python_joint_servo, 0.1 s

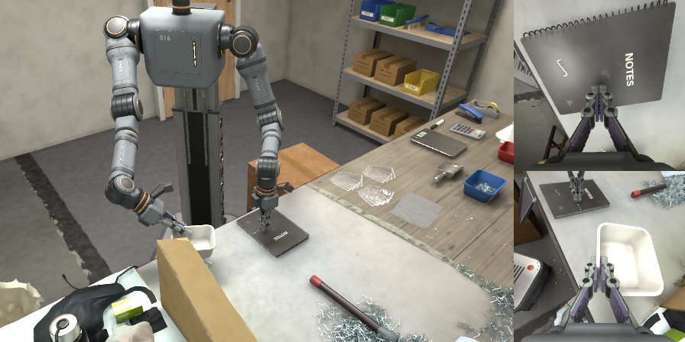R joints 46 -15 30 40 -76 71, 582 109 97, -8 75 -66, 95 25 18, 2. L joints 6 22 91 22 -96 -54, 453 339 32, 0 0 -100, 82 58 0, 0. Torso joints 753. Camera 1468 377 930, -83 -6 -56, -9 100 3
right.servo_j([0.809, -0.262, 0.518, 0.697, -1.326, 1.242])
right.gripper.move(0.002)
left.servo_j([0.096, 0.385, 1.586, 0.382, -1.676, -0.949])
left.gripper.move(0.000)
torso.move(0.753)

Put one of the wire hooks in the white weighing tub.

right.servo_j([0.808, -0.262, 0.520, 0.697, -1.327, 1.242])
right.gripper.move(0.000)
left.servo_j([0.095, 0.382, 1.579, 0.379, -1.668, -0.951])
